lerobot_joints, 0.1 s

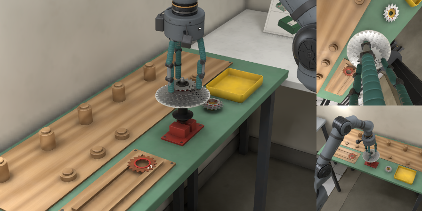R joints 14 5 41 91 -15 51 -19, 619 -177 153, 6 -3 -100, -22 -98 2, 71. Torso joints 865. Base. Camera -37 899 775, 50 -72 -48, -83 -55 -3
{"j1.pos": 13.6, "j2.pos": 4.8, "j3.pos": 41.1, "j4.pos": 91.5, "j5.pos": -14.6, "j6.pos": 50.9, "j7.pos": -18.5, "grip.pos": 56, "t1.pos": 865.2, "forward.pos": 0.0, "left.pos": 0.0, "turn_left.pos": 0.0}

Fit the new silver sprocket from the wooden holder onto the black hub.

{"j1.pos": 13.6, "j2.pos": 4.8, "j3.pos": 41.3, "j4.pos": 91.6, "j5.pos": -14.5, "j6.pos": 50.5, "j7.pos": -18.4, "grip.pos": 51, "t1.pos": 865.2, "forward.pos": 0.0, "left.pos": -0.3, "turn_left.pos": 0.0}
